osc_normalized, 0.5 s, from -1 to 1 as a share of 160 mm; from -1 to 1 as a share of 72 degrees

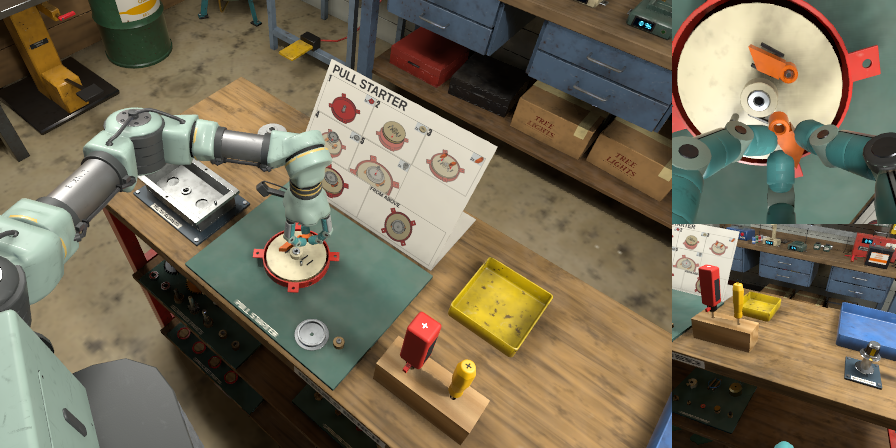R 315 -410 311, 79 60 -12, 52 -76 -38, 142, tips 0 -82 147, 71 41 147, -71 41 147. L 526 366 80, 0 0 -100, 28 96 0, 11, tips 0 16 146, 10 -8 144, -9 -8 144. Base. Camera 251 -227 950, 31 54 -78, 88 -47 3

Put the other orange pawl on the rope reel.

[0.000, -0.002, -0.001, 0.000, 0.000, 0.000, -1.00, 0.000, 0.000, 0.000, 0.000, 0.000, 0.000, 0.000, 0.000, 0.000, -0.048, -0.139, -0.022, -0.002, 0.001, -0.020, 1.00, 0.000, 0.004, 0.007, 0.000, 0.000, 0.000, -0.010, -0.006, 0.006, 0.000, 0.000, 0.000]
